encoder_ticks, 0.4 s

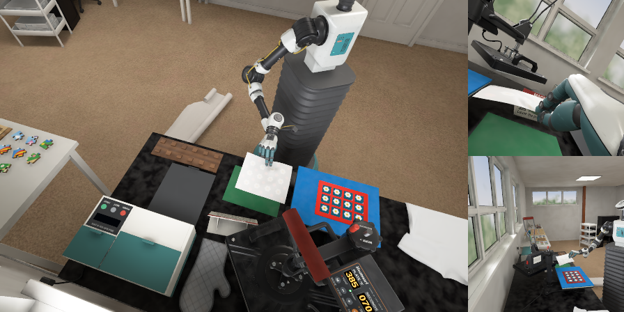R joints -24 34 99 -65 -38 115, 412 -445 161, 64 -29 -72, 54 -50 68, 0, tips 14 38 126, 24 48 125, 6 49 126, -10 41 61, -21 40 55. Torso joints 426. Base. Camera 946 -822 1124, -53 20 -83, 28 96 4
1771,2434,3177,1314,1621,3355,0,14,38,126,24,48,125,6,49,126,-10,41,61,-21,40,55,426,0,0,2048

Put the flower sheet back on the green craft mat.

1781,2437,3033,1172,1684,3578,0,15,47,123,23,45,124,6,46,124,-10,41,61,-21,40,55,426,0,0,2048
